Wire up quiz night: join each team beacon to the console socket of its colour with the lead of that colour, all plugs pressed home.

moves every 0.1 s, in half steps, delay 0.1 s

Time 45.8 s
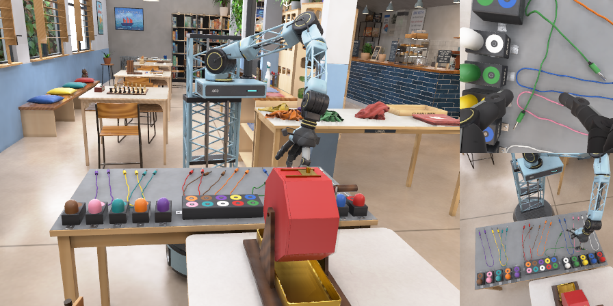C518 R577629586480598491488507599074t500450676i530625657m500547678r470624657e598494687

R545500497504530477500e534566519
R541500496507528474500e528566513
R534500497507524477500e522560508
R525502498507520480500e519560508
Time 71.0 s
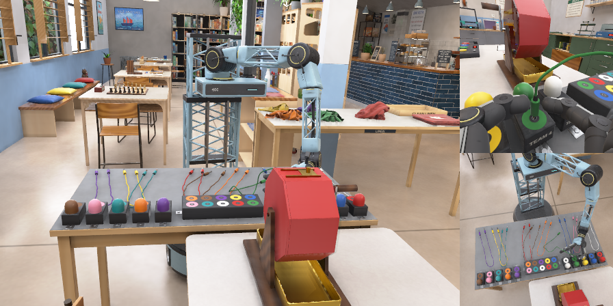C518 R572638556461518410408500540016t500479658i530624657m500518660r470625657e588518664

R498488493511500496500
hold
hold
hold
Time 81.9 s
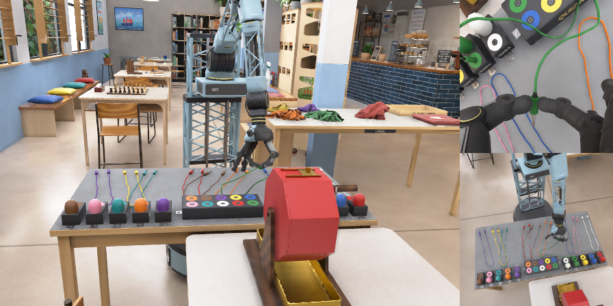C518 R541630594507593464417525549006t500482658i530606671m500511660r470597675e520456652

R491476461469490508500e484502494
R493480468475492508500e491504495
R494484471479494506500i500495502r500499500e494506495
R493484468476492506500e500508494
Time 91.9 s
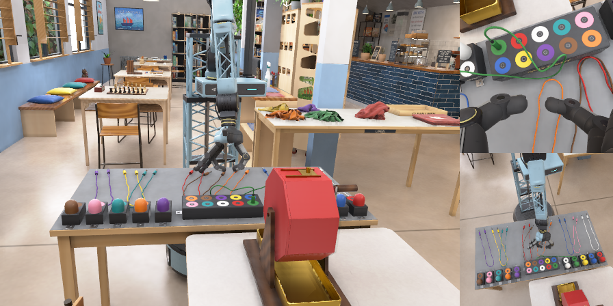C518 R506631580504592460404514522025t500475658i530625657m500523660r470623659e494459647

R471516515523508498500
R466520518525510498500
R459526520531512500500
R452530522536516502500
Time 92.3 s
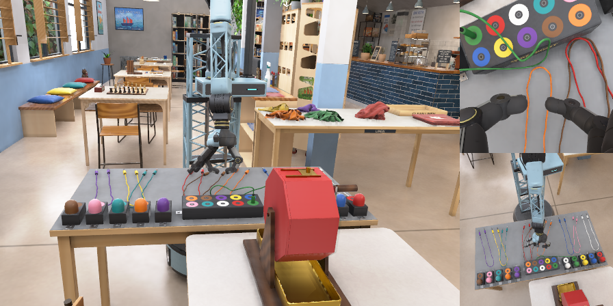C518 R499635585504597477406511532025t500475658i530625657m500523660r470623659e495462646

R451534526537516503500
R451540529536516504500e525546471
R457546532530512505500e516552469
R468550531520508504500
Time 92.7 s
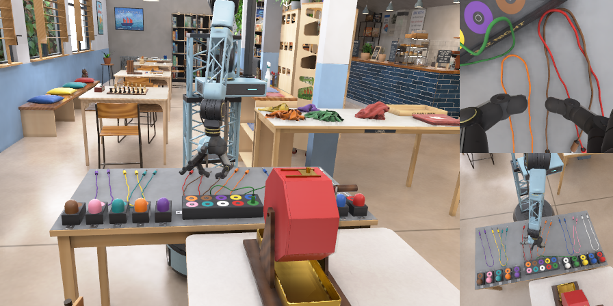C518 R491642590502600498409502542025t500475658i530625657m500523660r470623659e499468642

R483542525511504502500
R495524515
hold
hold
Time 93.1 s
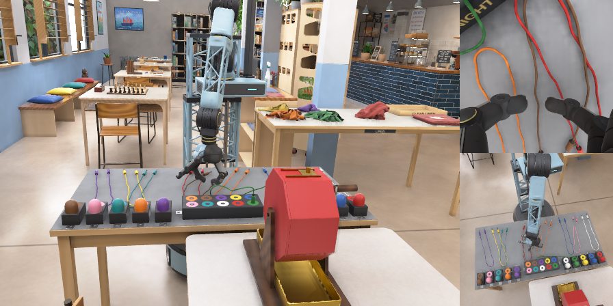C518 R488649594501600506411498545025t500475658i530625657m500523660r470623659e500475638

R499514502t500501500m500498500
R497530500t500501500m500499500
R497540500t500506497i500498501m500490495r500500499
R500536500t500501500i500500499m500499500r500502498
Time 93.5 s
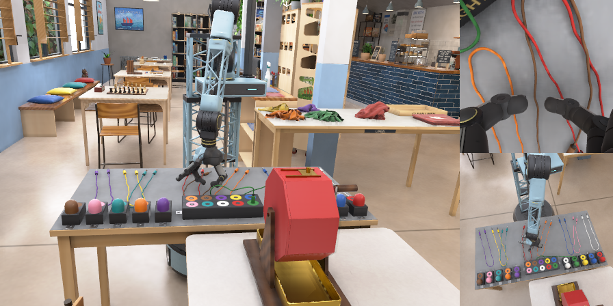C518 R487653595501600506411498545022t500476658i530624657m500522660r470623659e500477636

R500530503t500502499i500500499m500497499r500502498
R500524500t500508497i500497503m500488495r500501499
R500514500t500500501i500501499m500501501r500504497
Rt500502500i500500501m500498500r500503497
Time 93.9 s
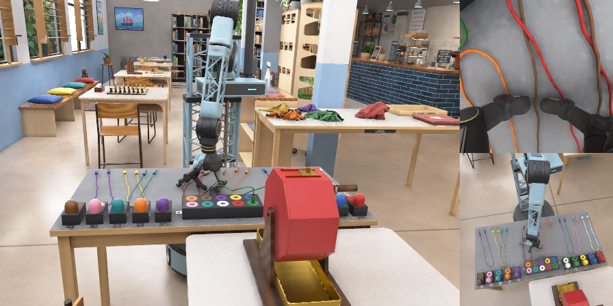C518 R488658595501600506410498544008t500481655i530623659m500512656r470620661e499482634

Rt500497503i500502498m500507504r500504496
Rt500497503
Rt500496504m500505502
Rt500501503m500498502
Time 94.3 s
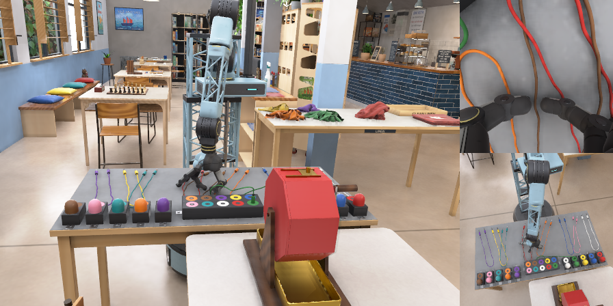C518 R487658595501600505411499545013t500481656i530624657m500516659r470624657e499482634

Rt500504502
Rm500496501
Rt500504501m500496501
Rt500503501m500496501
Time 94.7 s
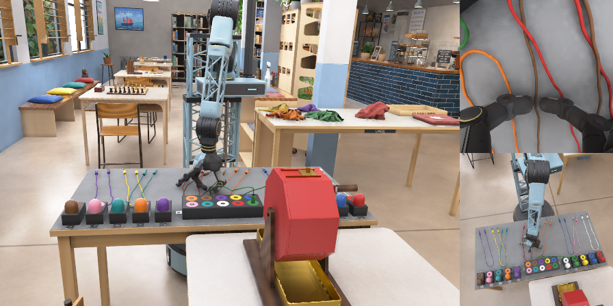C518 R488658594501600505411499545006t500484657i530624657m500513659r470624657e499482634

Rt500503501m500496501
Rt500503501m500496501
Rt500503501m500496501
Rt500503501m500496501
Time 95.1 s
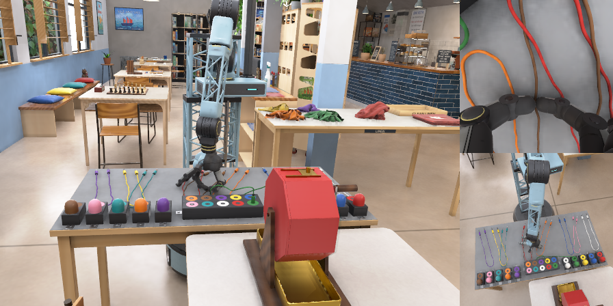C518 R487658594501600505411498545000t500487657i530624657m500508660r470624657e499482634

Rt500503501m500496501
Rt500504500m500495500
Rt500499500m500499499
Rt500502498i500498503m500494497r500498502
Rt500505497i500495505m500490494r500493506
Rt500507497i500493506m500488494r500493506
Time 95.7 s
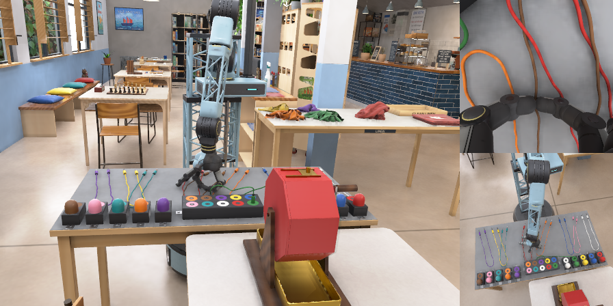C518 R487658595501600505411498545000t500488657i530623659m500508659r470622659e499482634

Ri500492506r500492506
Ri500492506r500492506
Ri500492506r500492506
Ri500492506r500492505
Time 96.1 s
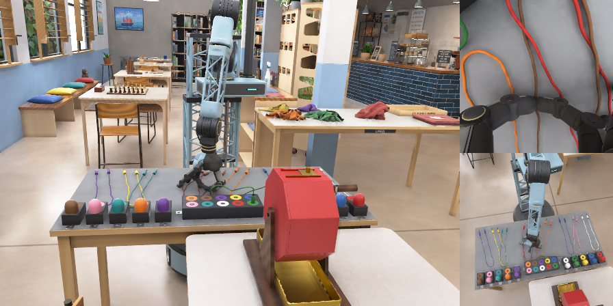C518 R487658595500600505411498545000t500488657i530618663m500507660r470614665e500482634

Rr500492505
Ri500492506r500492505
Rr500492505
Ri500492505r500492505
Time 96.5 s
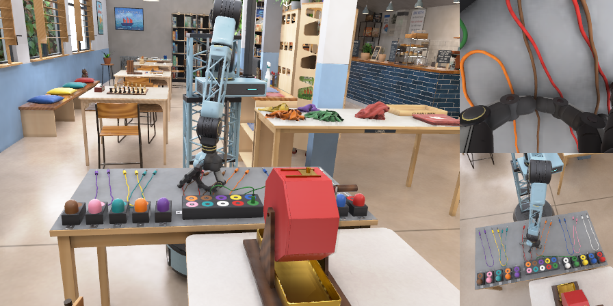C518 R487658595499600506411497545000t500488657i530616665m500507660r470611667e501483634

Ri500492505r500492505
R502506501i500492505r500492505
R502500501i500492505r500492505
R502486501i500492505r500492505
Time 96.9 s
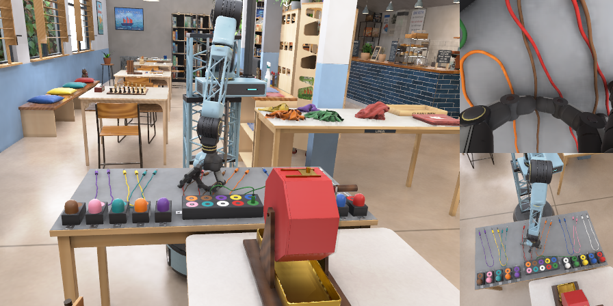C518 R487658595499600506411496545000t500488658i530614666m500507660r470609668e502483634

R503464500i500492505m500488493r500492505
R500440500495500496500t500507496i500492505r500492505
R497422497494500498500i500492505r500494503
R494408495493500499500i500492504
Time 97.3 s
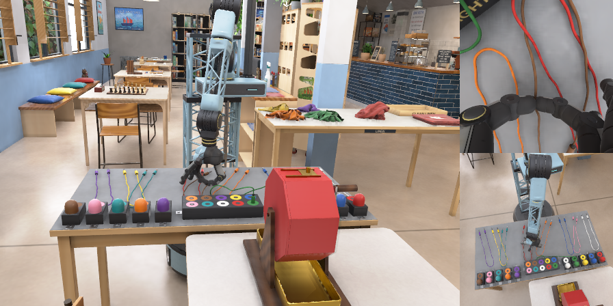C518 R487647595500600504411499545000t500488658i530603672m500507661r470599675e501473639

R492400493492500501500i500493504
R491394492490500499500i500495502r500498501
R492392491489500501500i500496502r500498501e489416562
R491392489489500501500e489420565
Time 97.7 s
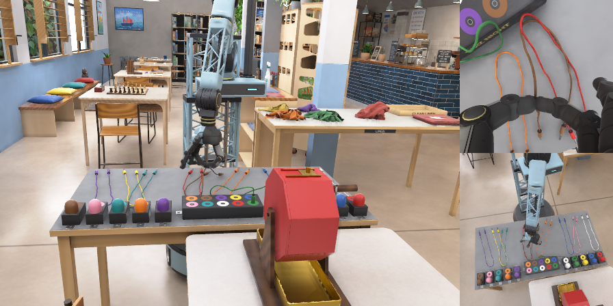C518 R485626593500600496411502545000t500488658i530595676m500507661r470596676e500456650

R492392491489500501500e495424567
R489392491487500500500r500499500e499428568
R491392492487500500500e500432571
R489394491489500501500e500436571
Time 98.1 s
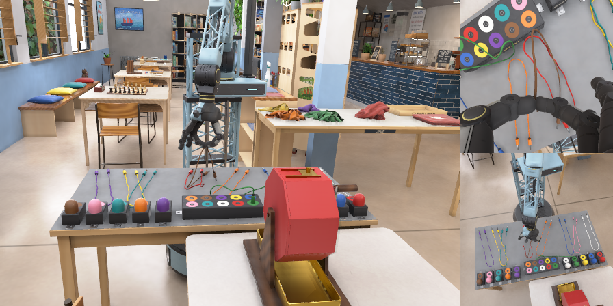C518 R484606591500599488411505544000t500488658i530594677m500507661r470595676e499444661

R492394491489500501500
R492392491489500501500
R492392493487500500500
R494392495486500501500
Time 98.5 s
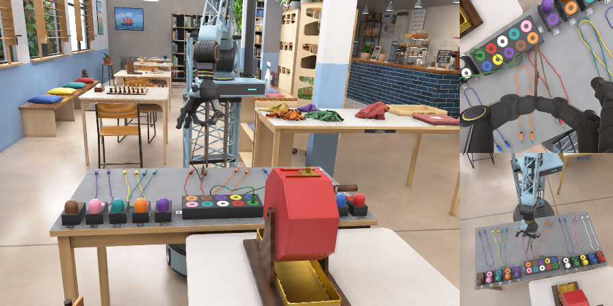C518 R482584589499598480410508544000t500488658i530594677m500507661r470595676e499431676

R493392496486500501500
R495392496486500501500
R494392495486500501500
R495394496486500501500
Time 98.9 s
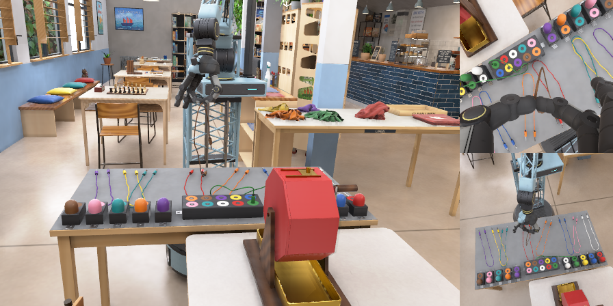C518 R481559588498595468410512543000t500488658i530594677m500507661r470595676e500419697

R497392497484500500500
R497392497483500501500
R497392497483500501500
R497394497483500501500
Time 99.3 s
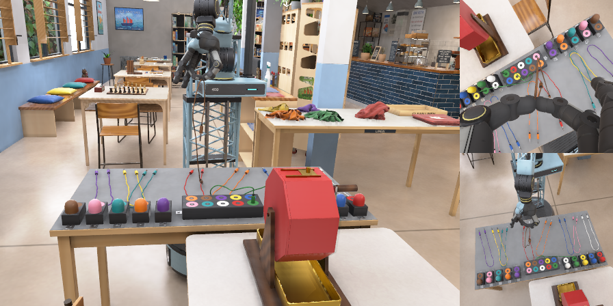C518 R480537587497591458410516541000t500488658i530594677m500507661r470595676e499413713

R497392497483500501500
R498392499484500500500
R498392499484500500500
R498406499486500501500
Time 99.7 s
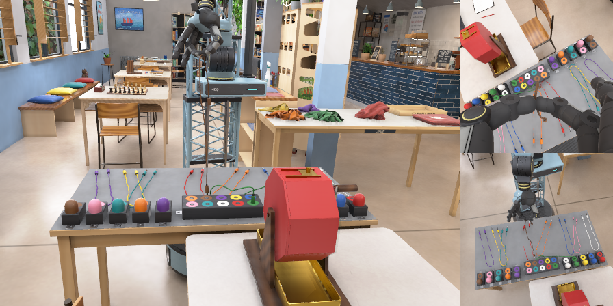C518 R479515587497585448410520539000t500488658i530594677m500507661r470595676e497410728

R498424499489500501500
R498452499492500501500
R498478499
hold
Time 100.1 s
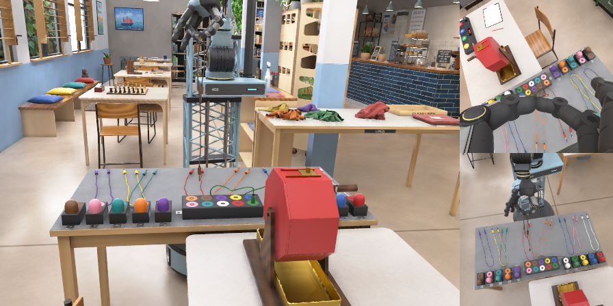C518 R479504587496582443410522538000t500488658i530594677m500507661r470595676e496409734

hold
hold
hold
hold
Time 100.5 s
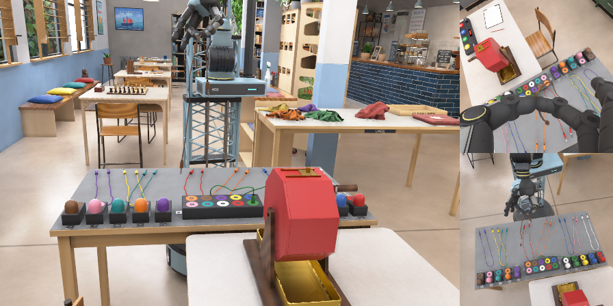C518 R479504587496582443410522538000t500488658i530594677m500507661r470595676e496409734

R500502500
hold
hold
hold
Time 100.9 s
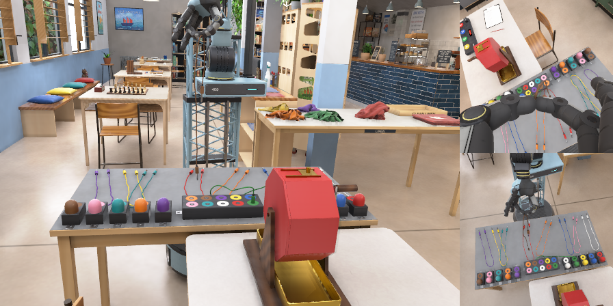C518 R479504587496582443410522538000t500488658i530594677m500507661r470595676e496409734

hold
hold
hold
hold
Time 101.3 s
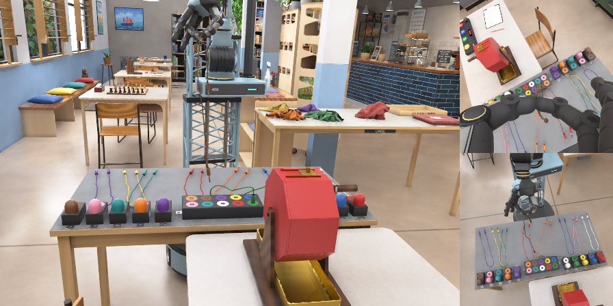C518 R479504587496582443410522538000t500488658i530594677m500507661r470595676e496409734

hold
hold
hold
hold
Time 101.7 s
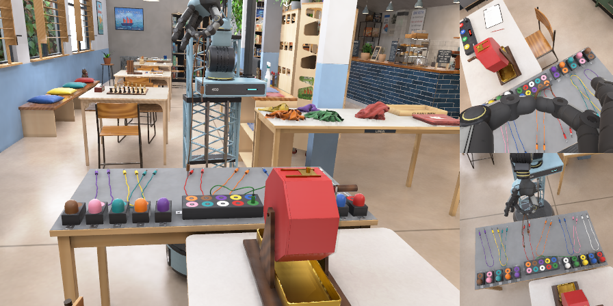C518 R479504587496582443410522538000t500488658i530594677m500507661r470595676e496409734

hold
hold
hold
hold
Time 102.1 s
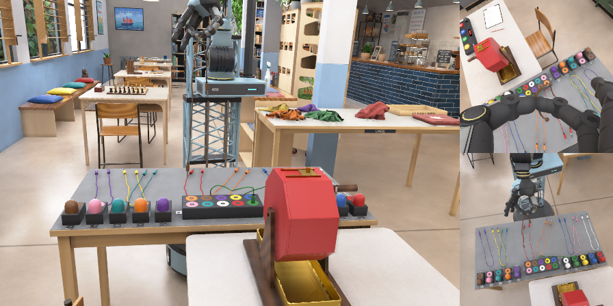C518 R479504587496582443410522538000t500488658i530594677m500507661r470595676e496409734

hold
hold
hold
hold
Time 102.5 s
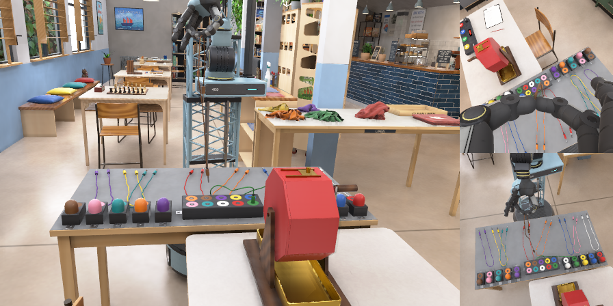C518 R479504587496582443410522538000t500488658i530594677m500507661r470595676e496409734

hold
hold
hold
hold
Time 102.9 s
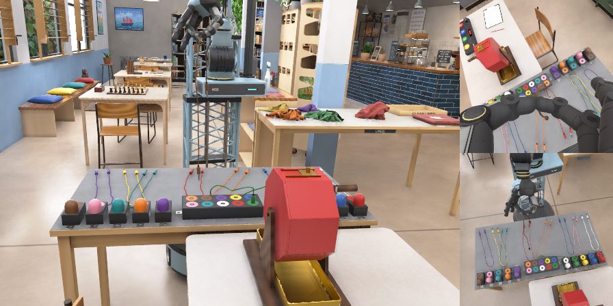C518 R479504587496582443410522538000t500488658i530594677m500507661r470595676e496409734

hold
hold
hold
hold
